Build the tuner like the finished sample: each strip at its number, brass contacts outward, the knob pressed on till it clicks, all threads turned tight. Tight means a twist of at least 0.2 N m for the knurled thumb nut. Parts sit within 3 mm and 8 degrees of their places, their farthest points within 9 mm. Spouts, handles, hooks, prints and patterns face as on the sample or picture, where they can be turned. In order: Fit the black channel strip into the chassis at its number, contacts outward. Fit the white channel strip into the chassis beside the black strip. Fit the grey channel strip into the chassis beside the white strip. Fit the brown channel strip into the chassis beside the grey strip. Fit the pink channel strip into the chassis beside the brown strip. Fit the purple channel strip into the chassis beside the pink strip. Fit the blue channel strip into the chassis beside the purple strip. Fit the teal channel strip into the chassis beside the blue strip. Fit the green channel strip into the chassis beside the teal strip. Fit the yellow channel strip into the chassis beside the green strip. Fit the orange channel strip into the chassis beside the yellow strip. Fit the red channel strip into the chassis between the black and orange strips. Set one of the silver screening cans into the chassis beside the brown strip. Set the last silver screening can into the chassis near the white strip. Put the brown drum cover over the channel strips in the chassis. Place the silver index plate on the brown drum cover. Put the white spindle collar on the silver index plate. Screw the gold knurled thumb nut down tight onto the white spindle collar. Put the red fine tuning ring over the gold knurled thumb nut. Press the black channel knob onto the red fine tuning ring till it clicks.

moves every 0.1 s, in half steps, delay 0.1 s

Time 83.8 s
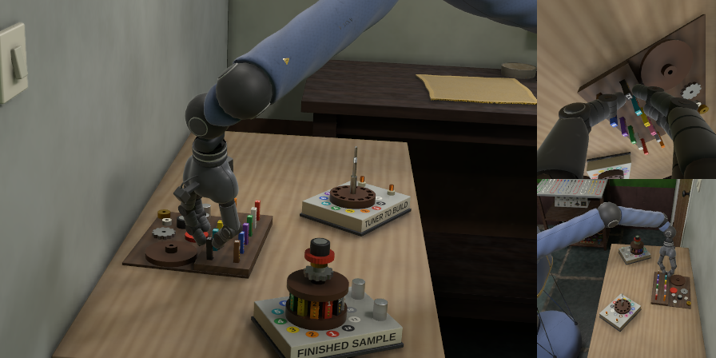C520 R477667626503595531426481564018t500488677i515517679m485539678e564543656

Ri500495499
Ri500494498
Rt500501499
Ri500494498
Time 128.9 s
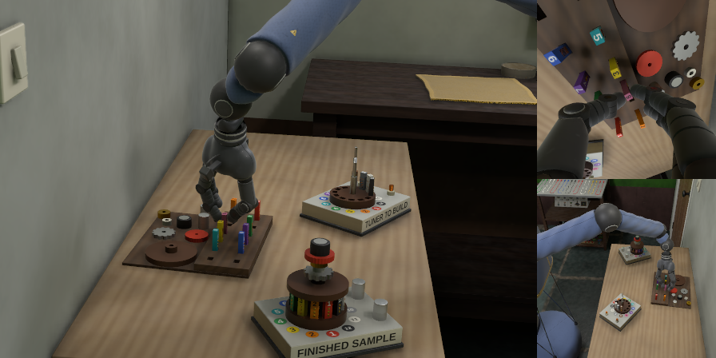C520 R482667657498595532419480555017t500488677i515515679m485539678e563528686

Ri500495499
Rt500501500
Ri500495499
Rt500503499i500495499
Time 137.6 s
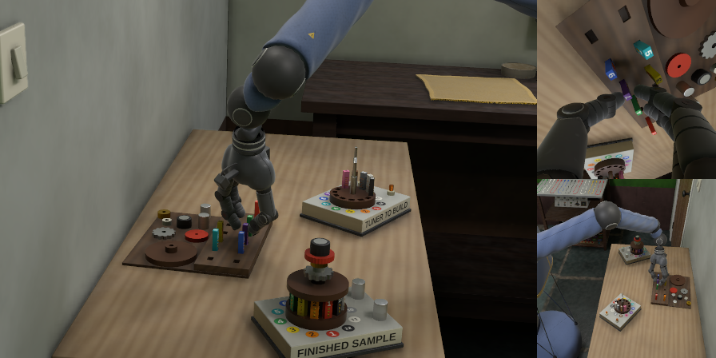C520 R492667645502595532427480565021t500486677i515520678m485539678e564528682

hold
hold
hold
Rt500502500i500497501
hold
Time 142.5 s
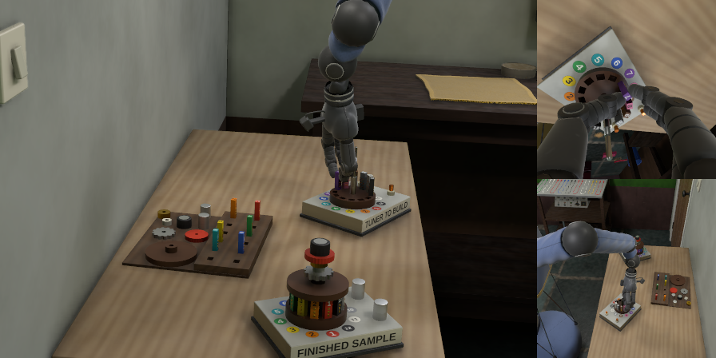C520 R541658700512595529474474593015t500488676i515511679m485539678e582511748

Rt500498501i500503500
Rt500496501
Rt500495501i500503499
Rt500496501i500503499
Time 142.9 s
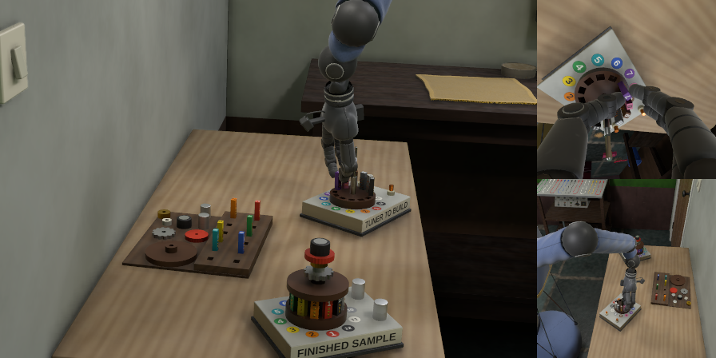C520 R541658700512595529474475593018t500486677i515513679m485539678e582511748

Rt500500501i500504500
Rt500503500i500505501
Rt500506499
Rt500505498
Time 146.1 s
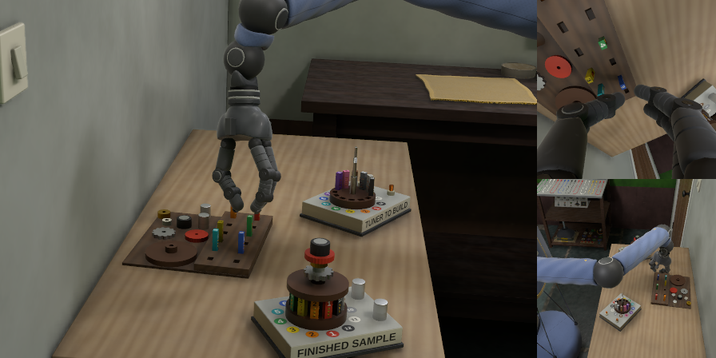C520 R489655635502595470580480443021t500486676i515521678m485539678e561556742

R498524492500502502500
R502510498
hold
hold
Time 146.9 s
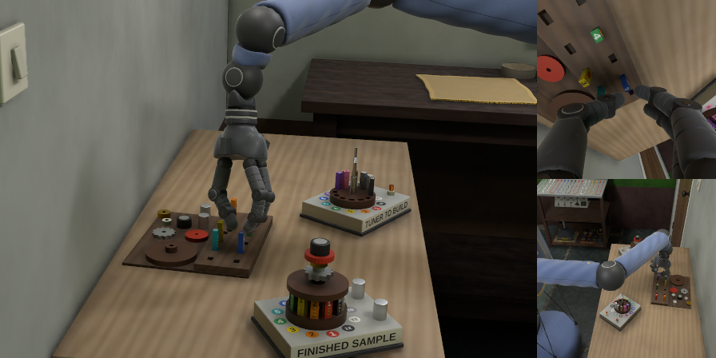C520 R488663633500595469578481440021t500486676i515521678m485539678e559561741

R506520498
R504514498
hold
hold
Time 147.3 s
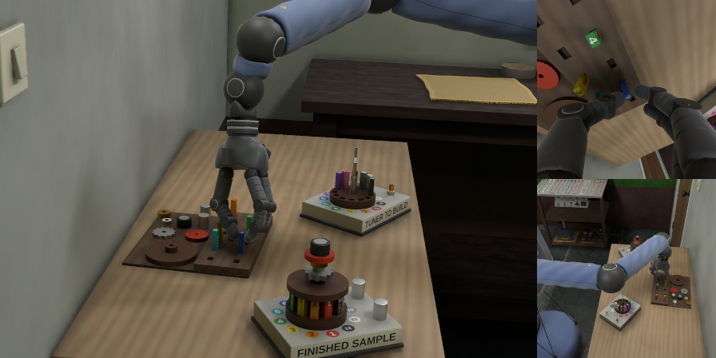C520 R488668633500595469578481440021t500486676i515521678m485539678e559564741

hold
Rt500502500i500497501
hold
Ri500497501
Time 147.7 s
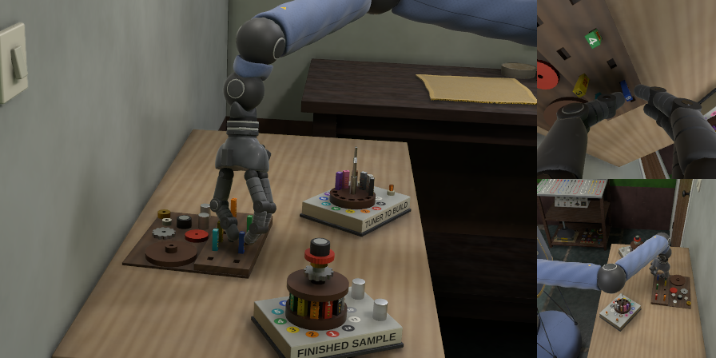C520 R488668633500595469578481440020t500487676i515520679m485539678e559564741

Ri500496500
Ri500496500
Ri500495499
Ri500495499
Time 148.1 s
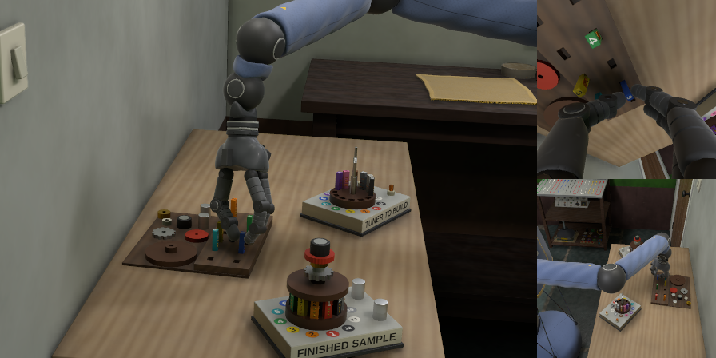C520 R488668633500595469578481440017t500488676i515515679m485539678e559564741

Ri500495499
Ri500495499
Rt500501500i500495499
Rt500502500i500495499
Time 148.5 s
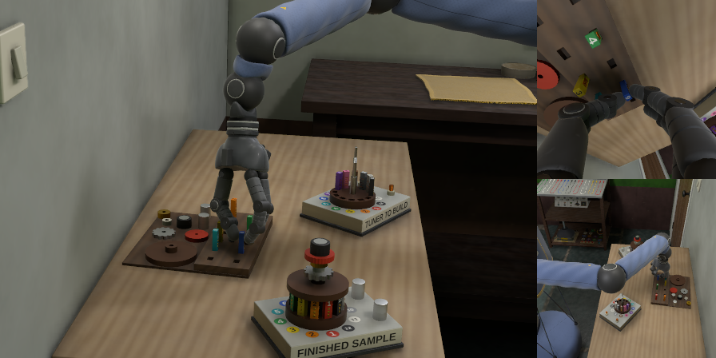C520 R488668633500595469578481440016t500487677i515512679m485539678e559564741

Ri500494498
R502496498t500504499i500494498
R502488498i500493497
R502474498
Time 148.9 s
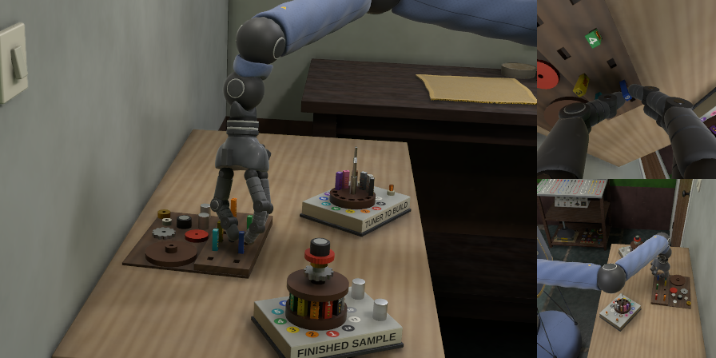C520 R488667633500595469578481440015t500487677i515511679m485539678e559564741

R504452502
R508438508500494500500
R520438522498476500500
R530450536500454500500
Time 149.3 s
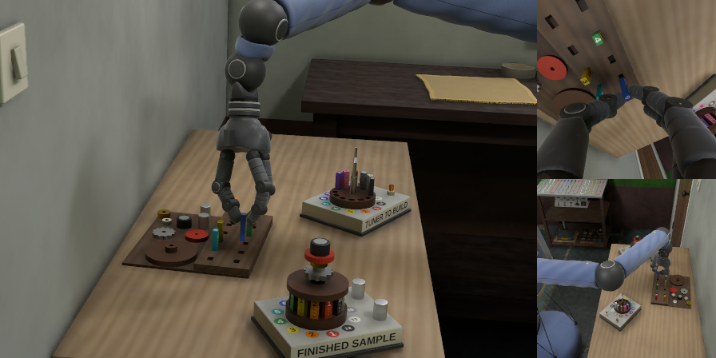C520 R489657634501595469580481443015t500487677i515511679m485539678e560559743

R537462546502434500500
R539470548502420498500
R541476550502412498500e506438464
R541480550502412498500e507432454
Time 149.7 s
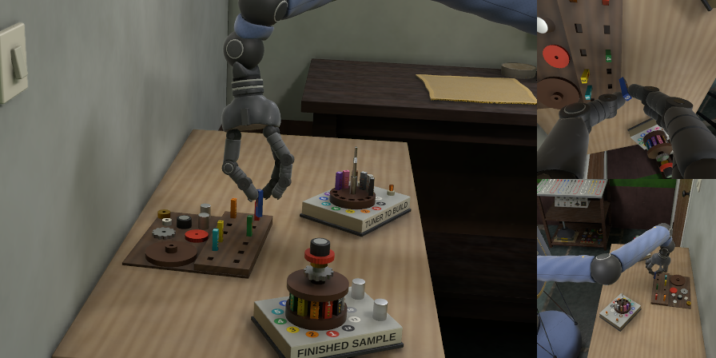C520 R498650644516595474598481490015t500487677i515511678m485539678e563549744

R543482551502412498500e509430448
R543486551502412500500e509432442
R545486553502408500500
R547488553502406500500
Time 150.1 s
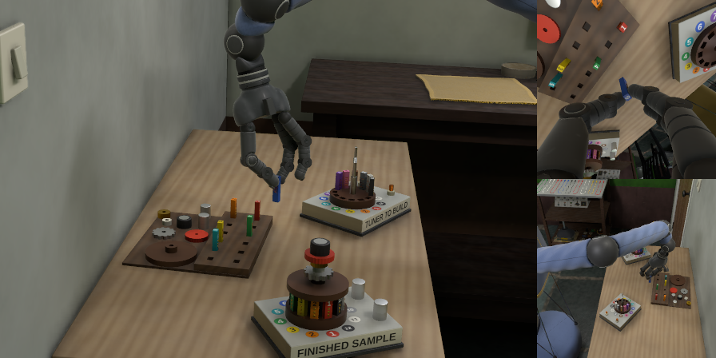C520 R507647656529595489583481553015t500487677i515511678m485539678e566533736

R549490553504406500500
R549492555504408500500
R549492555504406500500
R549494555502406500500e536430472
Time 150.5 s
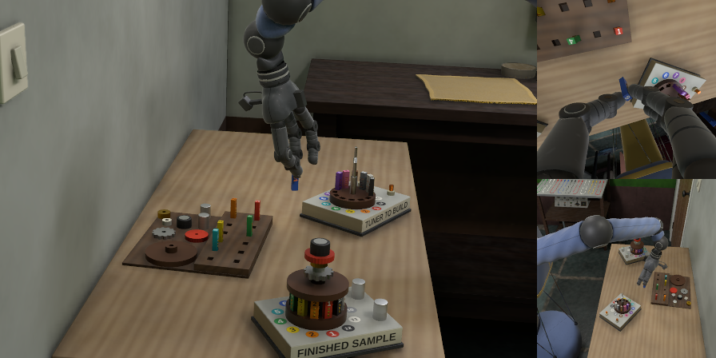C520 R517645669528595511529480594015t500487677i515511678m485539678e571518727

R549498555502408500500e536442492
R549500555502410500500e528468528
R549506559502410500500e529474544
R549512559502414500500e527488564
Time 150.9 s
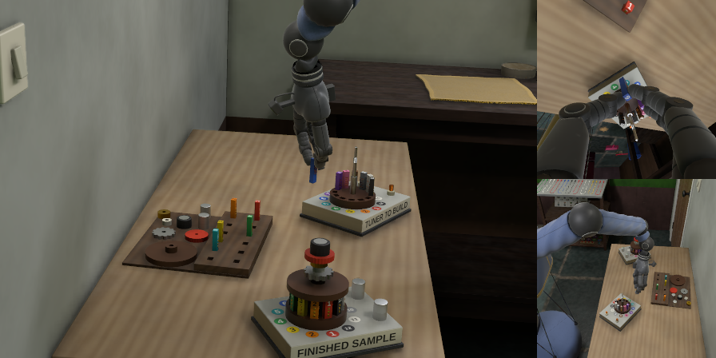C520 R527645682514595527462480590015t500487677i515511678m485539678e579505728

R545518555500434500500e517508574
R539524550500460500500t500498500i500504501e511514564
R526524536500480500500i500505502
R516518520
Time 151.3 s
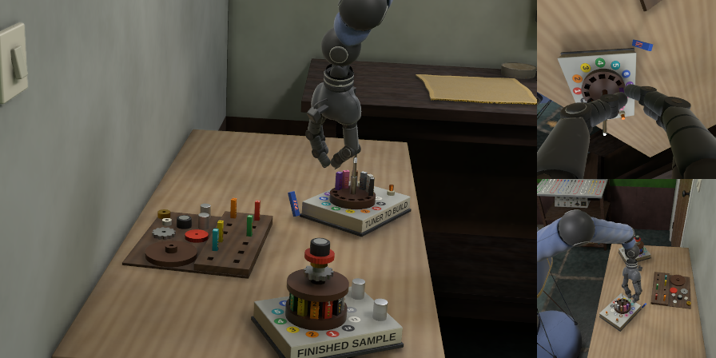C520 R536650694501595531428480566011t500489676i515507677m485539678e585504742

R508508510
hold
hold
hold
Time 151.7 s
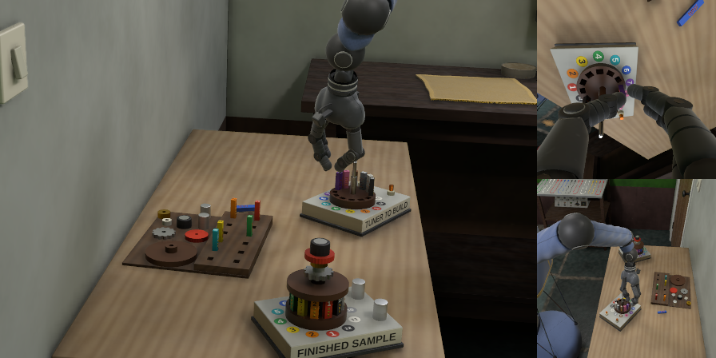C520 R537652697501595531427480565014t500488676i515510678m485539678e585505745

hold
hold
R494490498t500481498i500523497m500502491
R482480500500502500500t500478491i500524482m500496482
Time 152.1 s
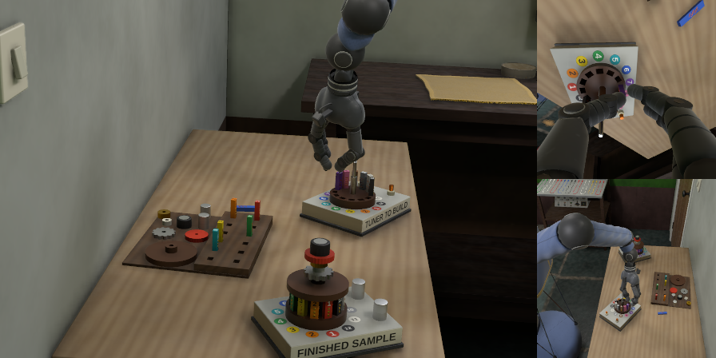C520 R537652697501595531427480565015t500487676i515511678m485539678e585505745

R458470503496512500500t500480483m500495484
R434468505492522502500t500489484i500509486m500492490
R410484505486536504500t500499490i500497496m500490497
R394502505482546504500i500487499m500489499e474550520
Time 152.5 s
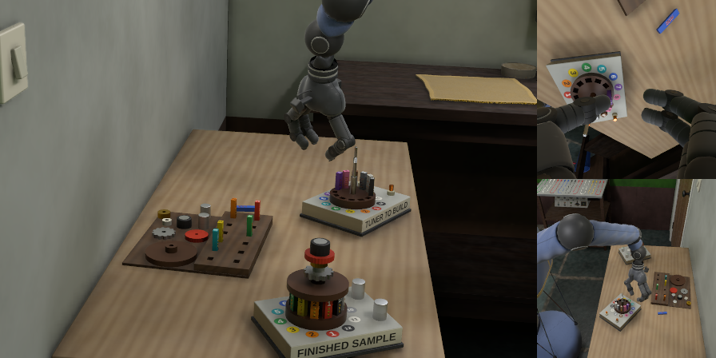C520 R526646698504596526436482574044t500466660i515532660m485532661e585505746

R388522503480552506500t500503499i500488500m500489500e466566520
R388536501480554510500t500506500i500495500m500495500e462578524
R396550501482552512500t500507501i500496500m500496500e464584528
R408556501482550514500t500501500i500499500m500499500e466588530
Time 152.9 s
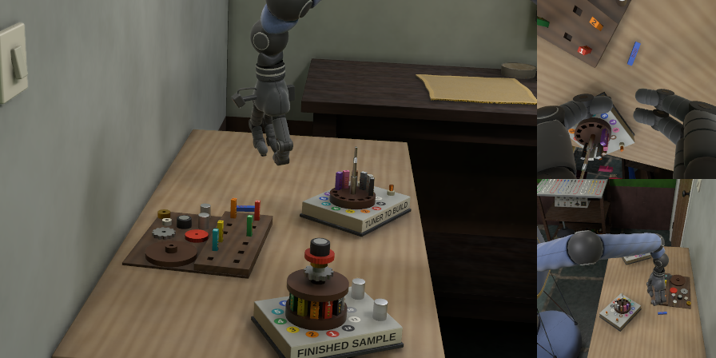C520 R504651699507599512465491593029t500470658i515521660m485521660e579518750

R432560499486538512500t500500499i500497499m500497499e470596536
R458558499492522510500t500503500i500499500m500499500e474600538
R482546498498512506500t500506500i500499500m500499500e482580530
R496528498500504504500t500506500e488550516
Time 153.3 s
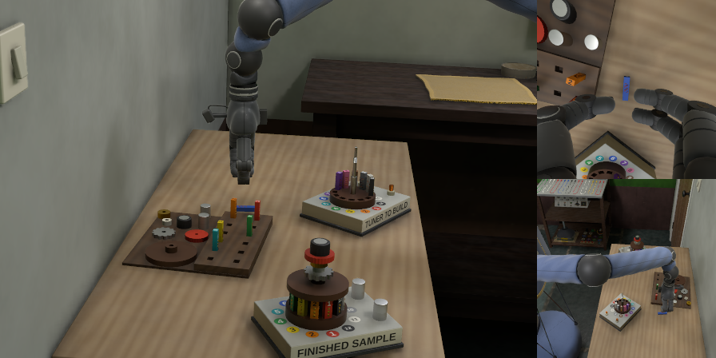C520 R488666699501600501495500600023t500474658i515519660m485519660e572537756

R502510496t500501500i500499500m500499500
Rt500502499i500497499m500497499
Rt500501500i500499500m500499500
Rt500503499i500498499m500498499
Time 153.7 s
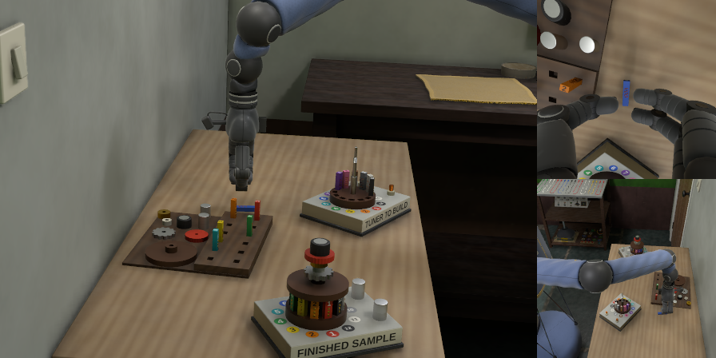C520 R487669699500600501495499600018t500478658i515518660m485518660e571543759

R502500500t500502501i500501501m500501501
R502508500
R502516500500498500500
R502524500i500501500m500501500
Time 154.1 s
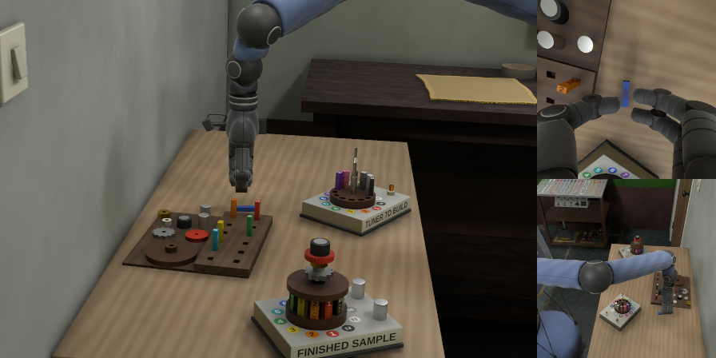C520 R487670699500600501495499600015t500480659i515518660m485518660e571543759

R502528498
R502530498
R504530498
R502526500
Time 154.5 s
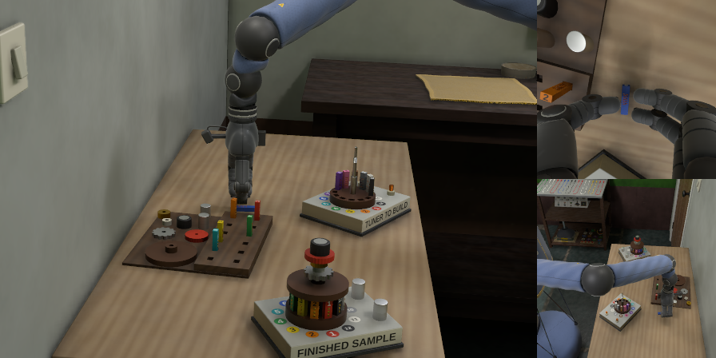C520 R487677699501600501494499600016t500480659i515518660m485518660e570547759

R502522500
R502516498
R502510498
hold
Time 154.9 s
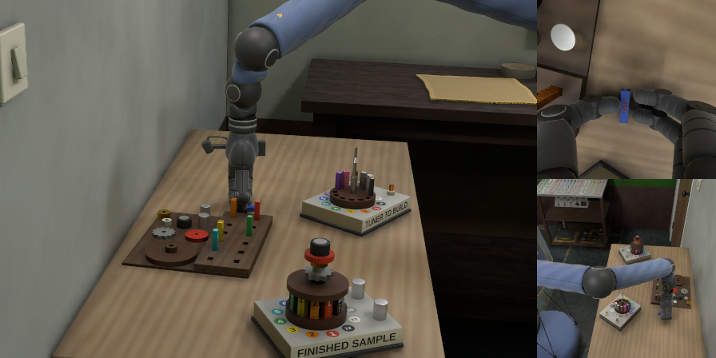C520 R487682699500600501494499600016t500480659i515518660m485518660e569551759

hold
hold
Rt500505500i500496500m500496500
Ri500495500m500495500
Ri500495500m500495500
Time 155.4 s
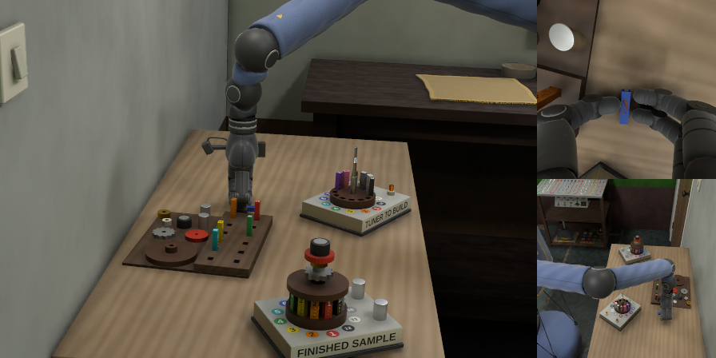C520 R487683699500600501494499600014t500481659i515518660m485518660e569551759

Rt500500499i500500499m500499499
Rt500502497i500499498m500499498
hold
Rt500504498i500497499m500498499
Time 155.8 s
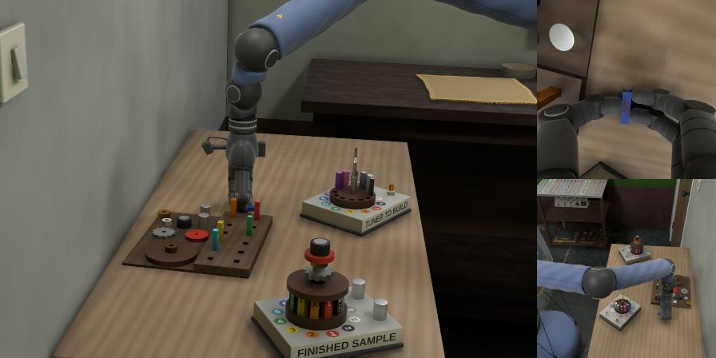C520 R487683699500600501494499600010t500483659i515516660m485515660e569551759

Rt500503499
hold
Rm500497499
hold
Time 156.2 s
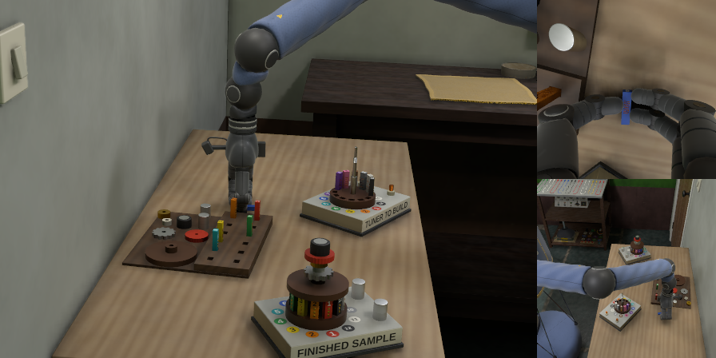C520 R487683699500600501494499600009t500484658i515515660m485516660e569551759

hold
R502490498
R502480498
R502466498
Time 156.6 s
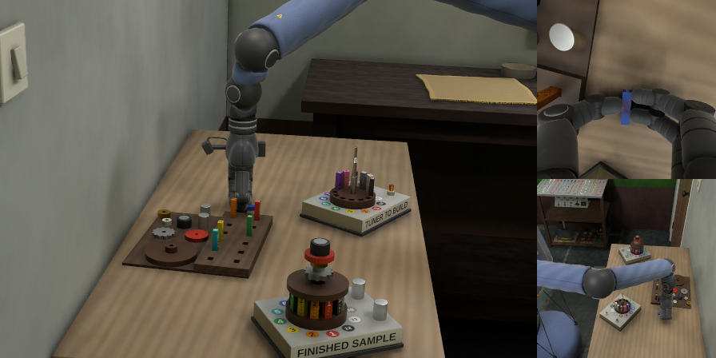C520 R487682699500600501494499600009t500484658i515515660m485515660e569551759

R502454498
R502438496498498502500
R504424490500496506500
R508424472504490514500
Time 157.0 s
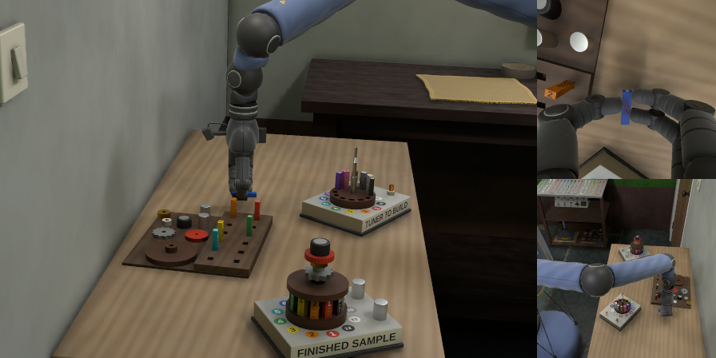C520 R487673699499600500494500600009t500484658i515515660m485515660e571546760

R507432452506484526500
R509448440510480540500e520456502
R511462438515480552500e518460500
R513472432511482560500e512476504
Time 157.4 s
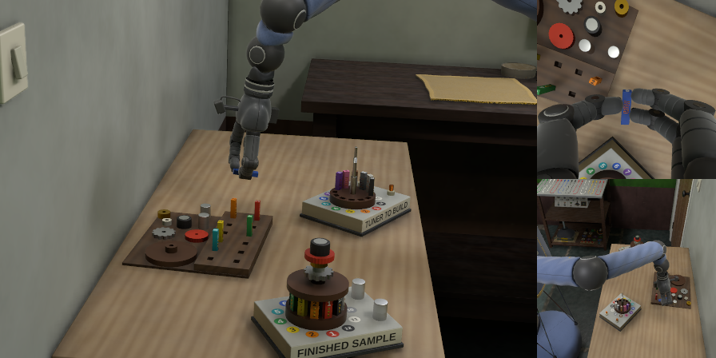C520 R488659691480598504484493598009t500484658i515515660m485515660e576535761

R511478428505484562500e504492504
R513486426497488562500e496508498
R513490424491492562500
R511494424485498562500
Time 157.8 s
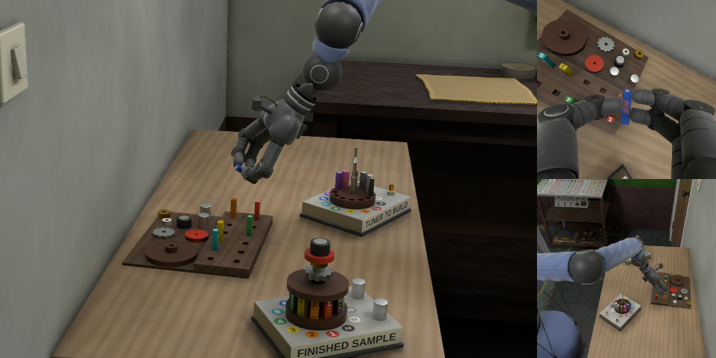C520 R489653675439579504479479595009t500484658i515515660m485515660e577531760

R511498422481502560500
R509502426479506556500
R509506428479510552500e439582419
R507506442483510542500e445590423
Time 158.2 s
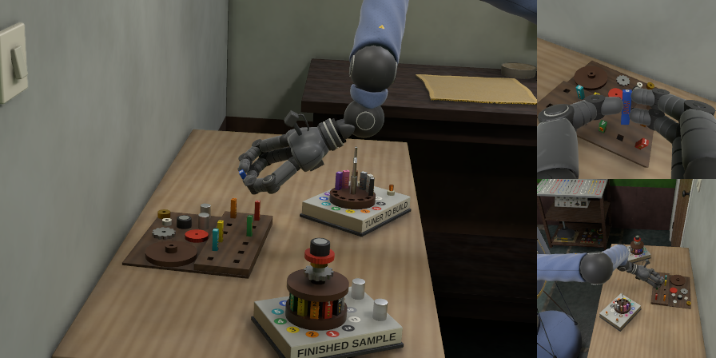C520 R490652659411546497488483598009t500484658i515515660m485515660e569540751

R506506460488506528500
R506506476492504518500
R506502480494506514500
R504504480494506514500
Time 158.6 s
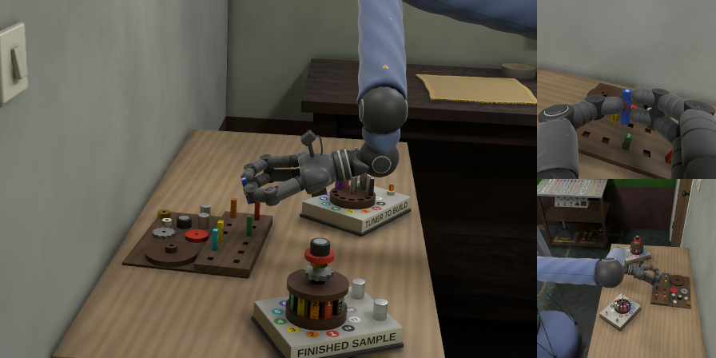C520 R490652650404526498495491599009t500484658i515515660m485515660e560559742

R502508478494504514500
R504506480496504514500
R506504482496506514500
R506506484494506514500
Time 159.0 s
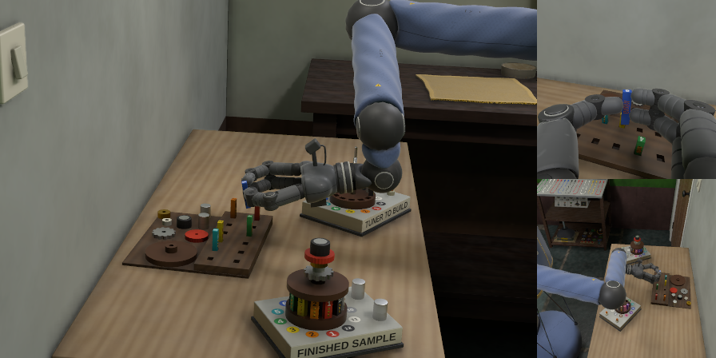C520 R490652645401517500499495600009t500484658i515515660m485515660e559590746

R508510462494504516500e494538468
R509524428492504516500e477516434
R509540416494502514500e477516414
R507546434498500506500e483514426
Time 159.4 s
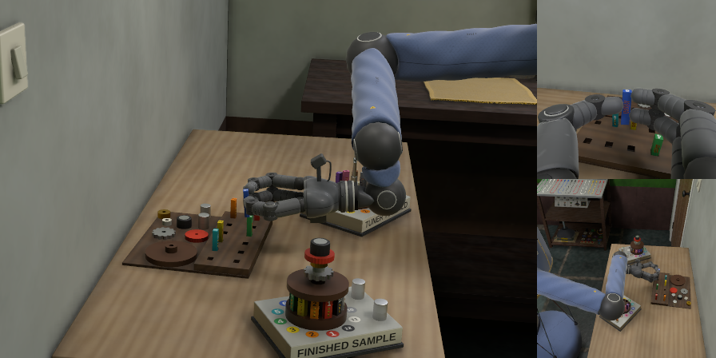C520 R491655637400507504504500600009t500484658i515515660m485515660e559606742

R504544462502500500500e489506450
R504532484502500498500e492500470
R504518494
hold
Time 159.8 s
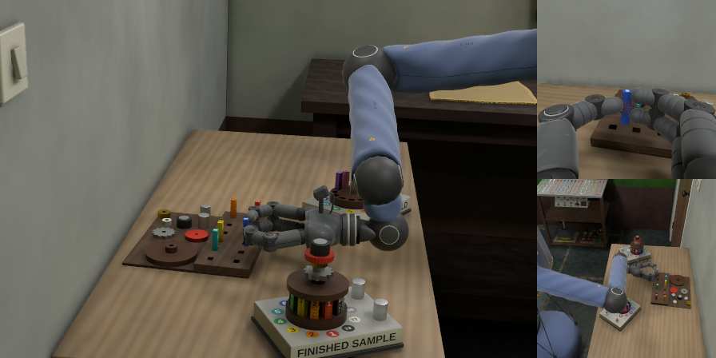C520 R491664627400504505505500600009t500484658i515515660m485515660e557611731

hold
hold
R502498498
R502500498
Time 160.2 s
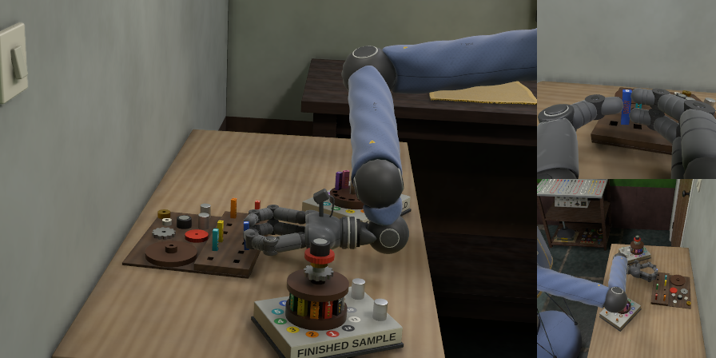C520 R491666627400505504504500600009t500484658i515515660m485515660e557611730

R502506498
R502510498
R502512498
R502512498
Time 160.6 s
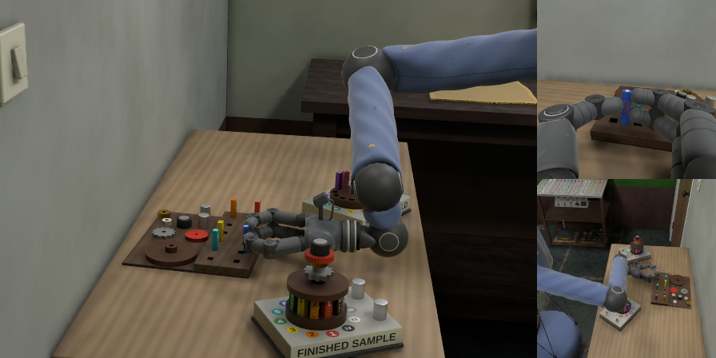C520 R491668627400505504504500600009t500484658i515515660m485515660e557610730

R502510498
R502504498
R502500498t500502500i500497498
hold
